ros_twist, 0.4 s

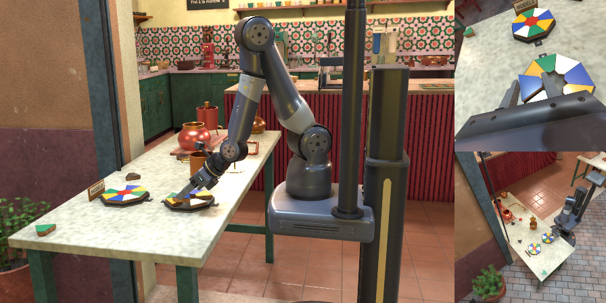R 440 118 856, 76 -1 -65, -1 -100 0, 47. Base. Camera -37 1315 1337, 26 -93 -26, -97 -26 -3

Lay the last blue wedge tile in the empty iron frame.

twist: {linear: {x: -0.001, y: 0.001, z: -0.042}, angular: {x: 0.02, y: 0.00, z: 0.00}}
gripper: {position: 0.043}
cmd_vel: {linear: {x: 0.000, y: 0.000}, angular: {z: 0.000}}
